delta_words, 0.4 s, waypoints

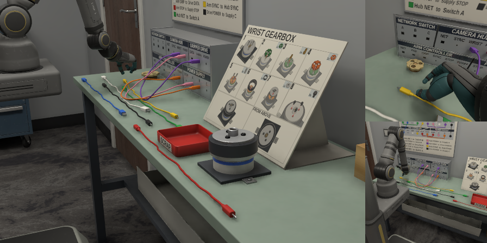R -228 370 1874, -13 82 56, 96 -4 27, 11, tips 13 23 105, 13 55 105, 5 37 62. Base. Camera 1224, -1 30 96, 100 4 0

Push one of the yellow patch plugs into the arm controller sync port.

R left 15 down 31 away 34 ccw 1 open 1t500500499i500501500m500500501
